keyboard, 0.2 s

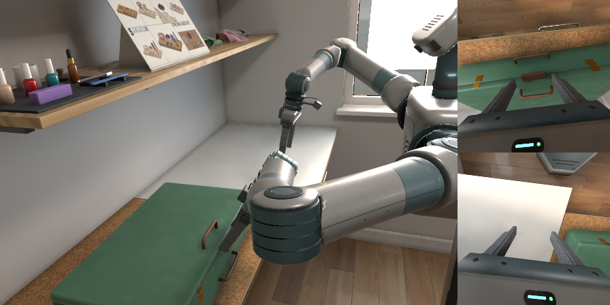R 185 516 1269, -16 98 7, -40 0 -92, 90. L -33 585 825, -52 84 17, -31 0 -95, 96. Base. Camera 738, -2 38 93, 100 7 0

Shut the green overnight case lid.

L> d7 r20 s10 k1 l3 z3
